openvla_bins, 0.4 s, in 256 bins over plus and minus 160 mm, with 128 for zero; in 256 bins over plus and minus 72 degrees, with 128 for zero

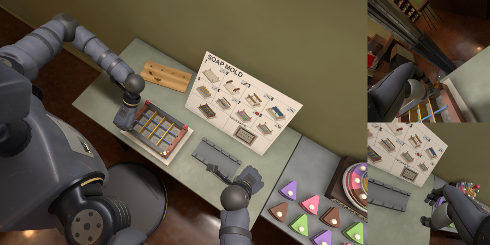R 200 202 843, -1 38 92, 75 -61 26, 36, tips 15 21 125, 24 72 126, 6 72 126, -10 40 66, -21 39 59. L -239 14 1020, 6 42 91, 58 -75 31, 0, tips 15 -41 125, 16 -55 126, 6 -45 63, -10 -43 56, -22 -41 51. Base. Camera 1054, 1 -38 -93

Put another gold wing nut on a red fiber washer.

128 128 128 128 128 128 95 128 128 128 128 128 128 128 128 128 128 128 128 128 128 128 128 130 131 128 128 128 0 128 128 128 128 128 128 128 128 128 128 128 128 128 128 128 128 128 128
